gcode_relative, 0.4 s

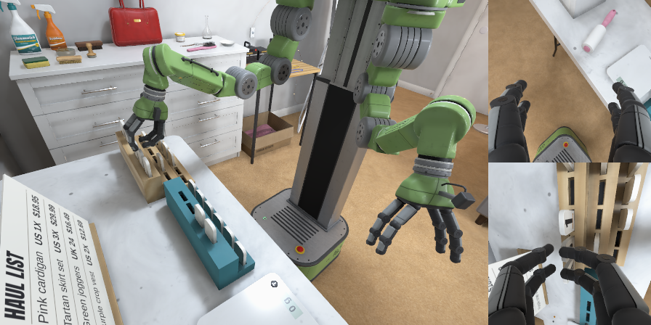R 680 -197 164, 33 -3 -95, -94 9 -33, 9, tips 18 -32 147, 18 -7 134, -18 -7 134, -18 -31 147. L 421 490 187, 37 31 -88, 74 -67 8, 126, tips 18 74 147, 18 -74 147, -18 -74 147, -18 74 147. Base. Camera 895 496 611, -54 -59 -60, -77 64 6

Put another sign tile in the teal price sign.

T1 G91 G1 X0.6 Y-0.6 Z-28.3 A0.0 B0.0 C0.0 S9.3
